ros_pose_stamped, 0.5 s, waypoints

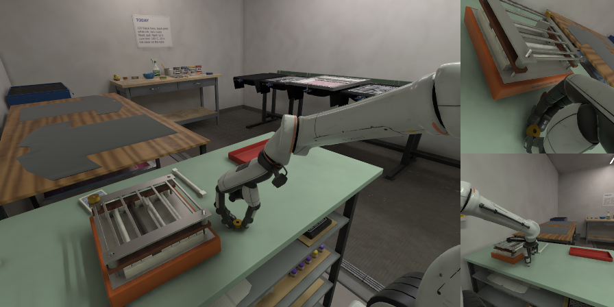R 464 38 21, -1 -1 -100, 82 57 -2, 17, tips 21 47 177, 34 85 178, 9 85 178, -15 61 79, -31 60 72. Base. Camera 57 355 468, 73 -53 -42, -60 -80 -2
pose: {position: {x: 0.4641, y: 0.0380, z: 0.0210}, orientation: {x: -0.464, y: -0.886, z: 0.010, w: 0.003}}
gripper: {position: 0.0171}
thumb: {thumb_x: 0.0214, thumb_y: 0.0466, thumb_z: 0.1765}
index: {index_x: 0.0336, index_y: 0.0848, index_z: 0.1776}
middle: {middle_x: 0.0087, middle_y: 0.0851, middle_z: 0.1776}
ring: {ring_x: -0.0147, ring_y: 0.0612, ring_z: 0.0794}
little: {little_x: -0.0313, little_y: 0.0597, little_z: 0.0723}
base: {forward: 0.0000, left: 0.0000, turn_left: 0.000}

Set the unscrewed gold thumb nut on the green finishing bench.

pose: {position: {x: 0.4643, y: 0.0383, z: 0.0216}, orientation: {x: -0.464, y: -0.886, z: 0.010, w: 0.003}}
gripper: {position: 0.0287}
thumb: {thumb_x: 0.0214, thumb_y: 0.0388, thumb_z: 0.1768}
index: {index_x: 0.0338, index_y: 0.0922, index_z: 0.1777}
middle: {middle_x: 0.0090, middle_y: 0.0926, middle_z: 0.1777}
ring: {ring_x: -0.0147, ring_y: 0.0602, ring_z: 0.0814}
little: {little_x: -0.0313, little_y: 0.0587, little_z: 0.0743}
base: {forward: -0.0001, left: 0.0000, turn_left: 0.000}
